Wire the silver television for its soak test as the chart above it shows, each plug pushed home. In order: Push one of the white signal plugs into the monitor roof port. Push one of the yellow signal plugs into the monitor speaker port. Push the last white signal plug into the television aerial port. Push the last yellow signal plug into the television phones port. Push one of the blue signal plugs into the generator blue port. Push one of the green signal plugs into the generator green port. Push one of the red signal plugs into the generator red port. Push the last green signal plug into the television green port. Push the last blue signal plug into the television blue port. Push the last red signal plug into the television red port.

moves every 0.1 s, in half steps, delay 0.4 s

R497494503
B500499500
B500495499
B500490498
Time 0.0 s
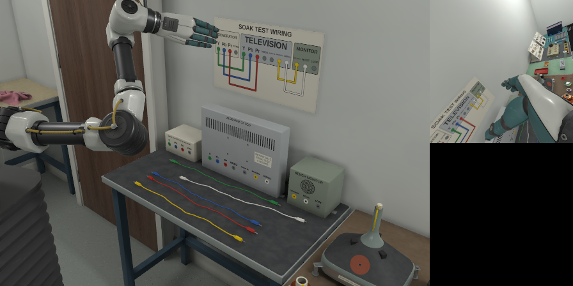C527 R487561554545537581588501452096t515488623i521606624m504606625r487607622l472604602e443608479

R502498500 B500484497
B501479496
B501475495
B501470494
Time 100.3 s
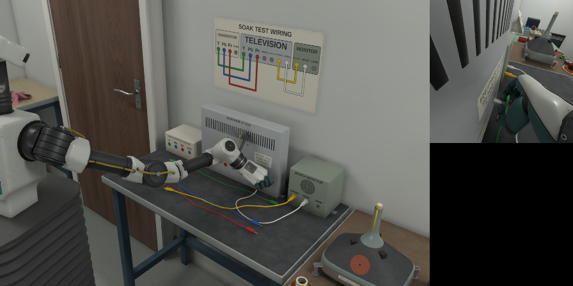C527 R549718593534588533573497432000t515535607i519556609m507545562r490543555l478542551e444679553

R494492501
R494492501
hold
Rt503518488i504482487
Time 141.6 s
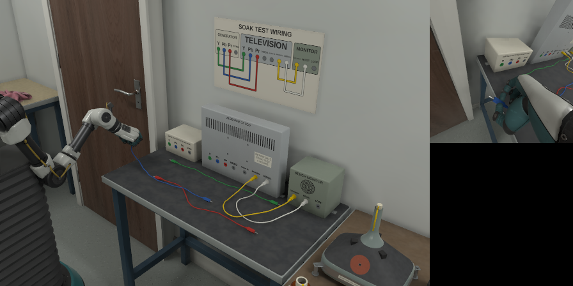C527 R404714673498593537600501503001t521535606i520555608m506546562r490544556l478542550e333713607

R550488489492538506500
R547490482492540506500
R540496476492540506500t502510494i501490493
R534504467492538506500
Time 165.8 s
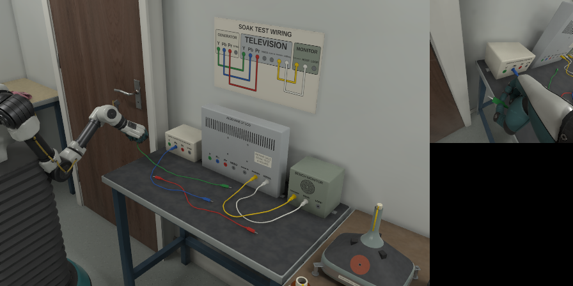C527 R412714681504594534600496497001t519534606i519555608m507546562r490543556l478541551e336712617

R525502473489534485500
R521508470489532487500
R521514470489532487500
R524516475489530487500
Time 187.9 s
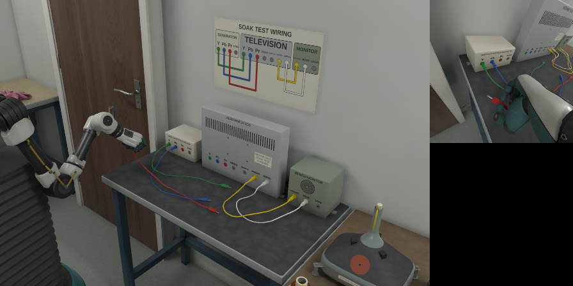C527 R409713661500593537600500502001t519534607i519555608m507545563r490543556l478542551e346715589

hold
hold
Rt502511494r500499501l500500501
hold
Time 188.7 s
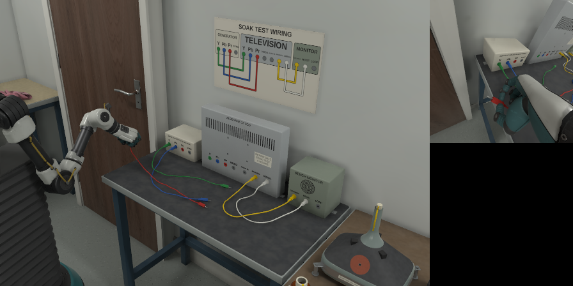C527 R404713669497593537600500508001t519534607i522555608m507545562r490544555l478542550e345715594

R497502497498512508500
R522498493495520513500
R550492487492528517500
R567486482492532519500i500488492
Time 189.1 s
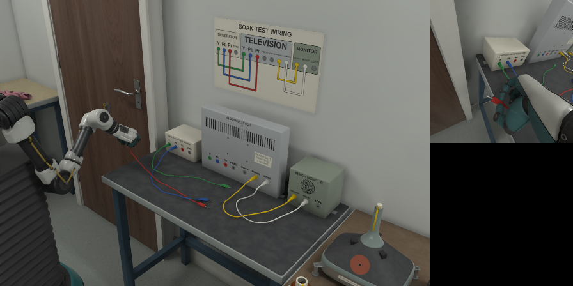C527 R402714670497593537600500507001t519534607i522555608m507545562r490543556l478542551e342716595

R575484478492534519500t503513493i500487491
R572486473490534518500t503512494i501488492
R566492463490534518500i502490493
R560500452492534519500t502513493i503489493
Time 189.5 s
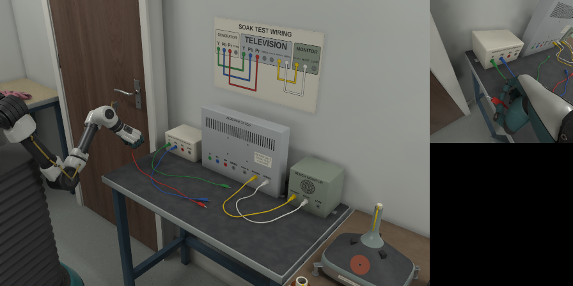C527 R411713667493594534599512488001t519534607i521555608m507545562r490543556l478542551e353711598

R554506442492534519500t501512493i502490493
R550510440492534519500i500489492
R546514449492532519500i502490493
R542518458492530517500
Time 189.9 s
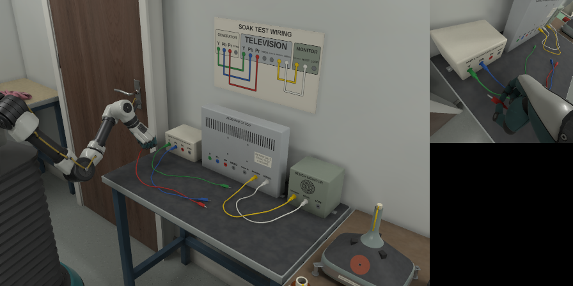C527 R425713660488595530590523463001t520534607i521555608m507545562r490543556l478542551e368703597

R540522478493524513500i499488492
R534526495493518511500
R523522505496514507500t502513493i498487491
R515514505497508503500
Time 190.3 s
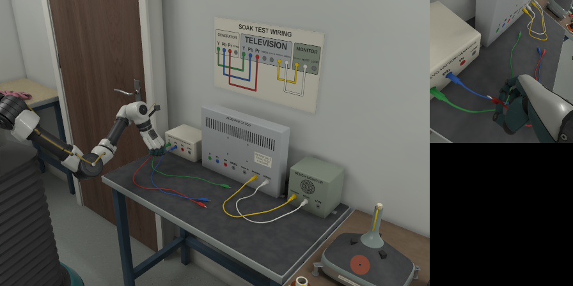C527 R435716650482594528577531444001t520534607i523555608m507545562r490543556l478542551e376697593

Rt502512494i500489493
R500498500500502500500
hold
hold
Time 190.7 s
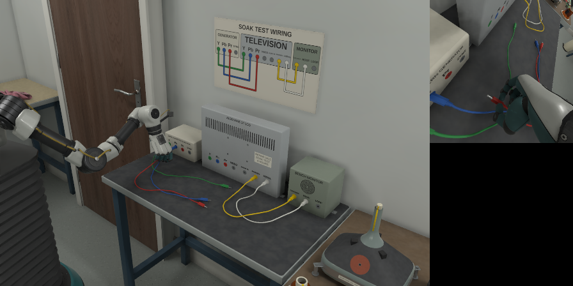C527 R442722649478594527566535433001t520534607i520555608m507545562r490543556l478542551e379693599

hold
R503496505500498498500
R510496512501496496500
R515496518503494497500
R516496522503494497500
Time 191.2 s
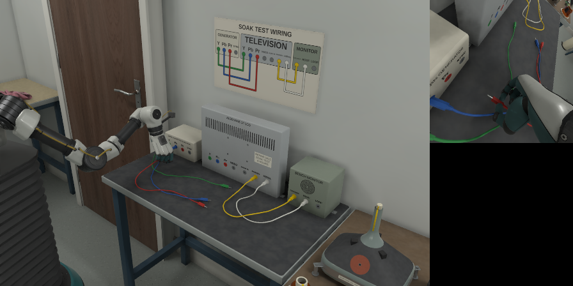C527 R442722649478594527565535433001t520534607i520555608m507545562r490543556l478542551e379693600

R516496520503494497500
R516496522503494497500
R516494520503494497500
R516494522503494497500
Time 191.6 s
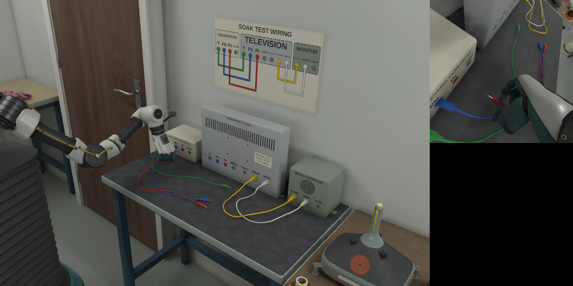C527 R445722652479594528569534436001t520534607i520555608m507545562r490543556l478542551e379691604

R516496520503494497500
R518496520505494495500
R516494518505494495500
R511496515503494497500
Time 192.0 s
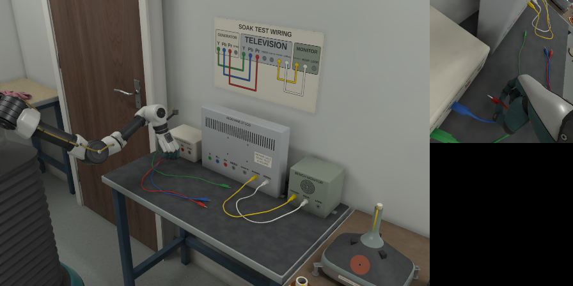C527 R449722656480594528572534439001t521534607i520555608m507545562r490543556l478542551e379689607

R504496509
hold
hold
hold
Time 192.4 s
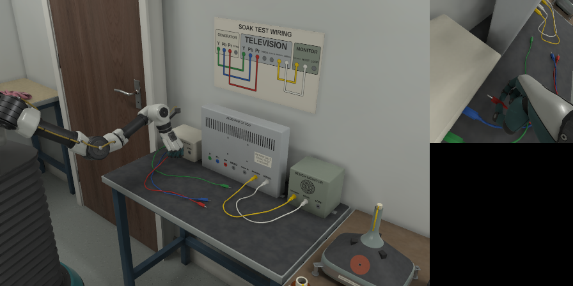C527 R452722661481593530575534443001t521534607i520555608m507545562r490543556l478542551e379687611

hold
hold
R498494498
hold
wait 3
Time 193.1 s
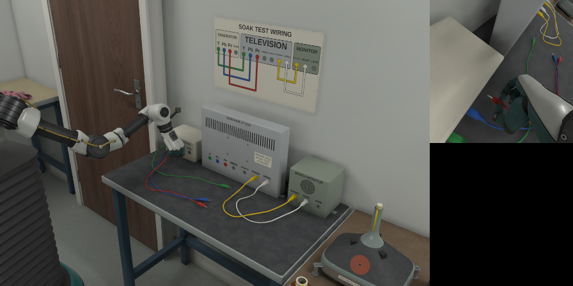C527 R453722661481593530576534444001t521534607i520555608m507545562r490543556l478542551e379686613

hold
R503496505
R508496510
R509496514t500512493
R507496514
R506496510
R506496508
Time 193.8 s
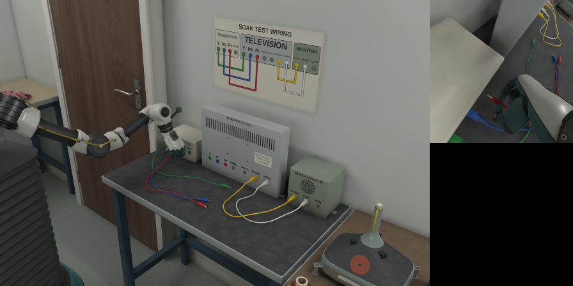C527 R454722662481593530576534444001t521534607i520555608m507545562r490543556l478542551e379684615

R505496507
R503496507
Rt501515491i502487491
Rt501517490i502485490
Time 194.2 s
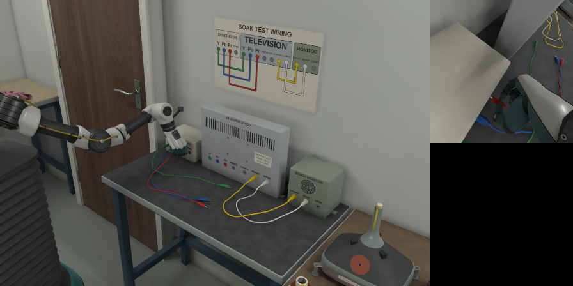C527 R456722665481593530576534444001t520534607i520555608m507545562r490543556l478542551e380682618

Rt502519488i503483488
Rt502522486i504481486
R500496502t503525482i505478482
R503496507500504502500
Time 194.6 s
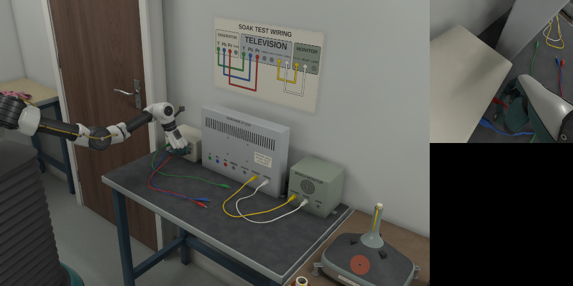C527 R457722666481593530576534444001t519534607i519555608m507545562r490543556l478542551e380680620

R506496512500508502500
R507496514505506507500
R508496512511502513500
R508494510515500518500
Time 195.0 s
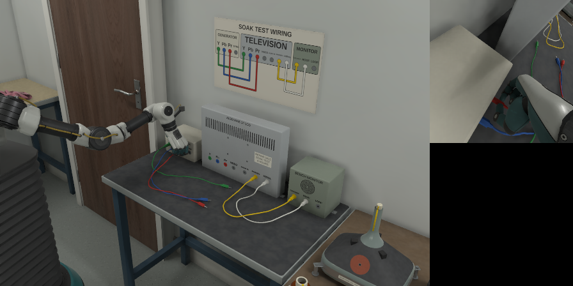C527 R457722666481593530576534444001t519534607i519555608m507545562r490543556l478542551e380680620

R506494510515500516500
R505494507505500503500
R503494507492500490500
R502492509485500482500t503524483
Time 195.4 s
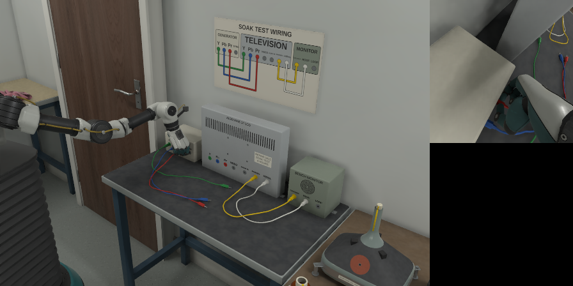C527 R458722667475590535571541443001t518535607i519555608m507545562r490543556l478542551e382674623

R502492509487500483500
R502494509492500488500
R503494507497500493500
R502494502506502491500
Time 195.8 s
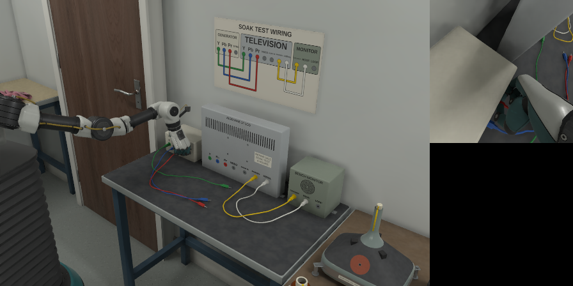C527 R458722668475590534571542443000t518535607i519555609m507545562r490543556l478542551e383671624

R498496500513506489500
R497496495517506487500
R495496495518506485500
R493496494518508485500
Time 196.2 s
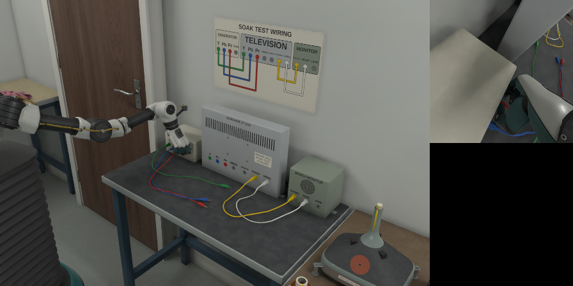C527 R459722668483593531573533441000t517535606i519555609m507545562r490543556l478542551e380676624

R495494495518508485500
R497494495517508487500
R497494495517508487500
R497494495512506490500
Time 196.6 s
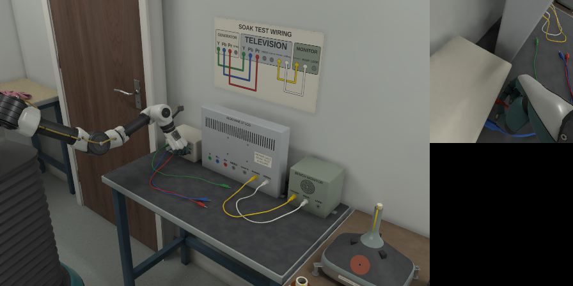C527 R459722668494590543574533441000t517535607i519555609m507545562r490543556l478542551e378686614

hold
hold
Rt503519488i505482486
Rt501507497i502493496
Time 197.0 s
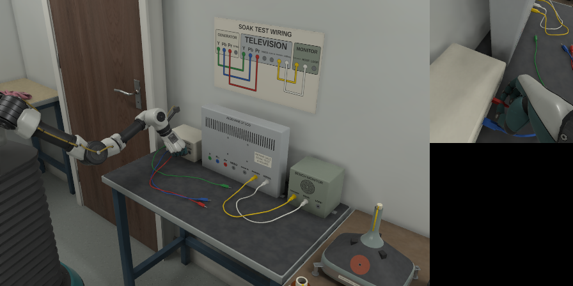C527 R459722669503585552573534441000t517535607i519555609m507545562r490543556l478542551e377692607

Rt500499500i500501500
Rt500497500i500503500
Rt500494501i499505499
R498496500500500500500t499491500i498510499m500499505r500498504l501498503
Rt500495500i499507499m500499506r500499503l501497505
Rt500500499m500500506r500498507l501497505
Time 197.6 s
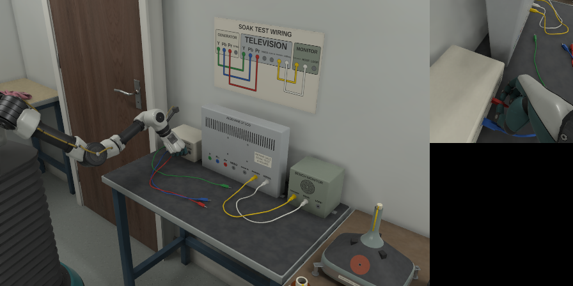C527 R459722668503585553573534441002t518533607i519556609m507545562r490543556l478542551e377692607

Rt500503499m499500506r500500504l501499505
R497488495m499500505r500500504
R496480489m500499505r500500502l500500503
R491468475m500499503r500500502l500500502
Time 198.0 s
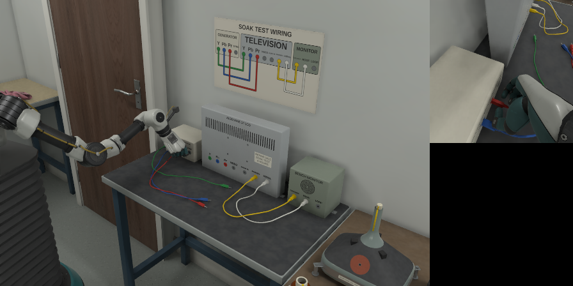C527 R459722668503585553573534441013t518527607i518565608m507544568r490541560l478539555e377692607

R483462467
R473462463497494497500r500500501
R469468466493488496500r500499501
R469478481487480493500
